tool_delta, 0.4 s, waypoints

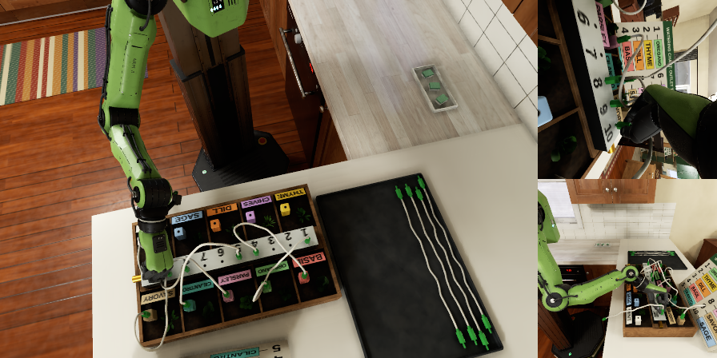R -321 888 162, -54 75 -39, 56 -2 -83, 0, tips 14 38 124, 16 60 125, 7 45 62, -10 43 56. Base. Camera 1934, -2 90 43, 100 2 0

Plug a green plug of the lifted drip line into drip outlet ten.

R505497508501500500500t504528487i506471486m500500500r500500499 B500500500
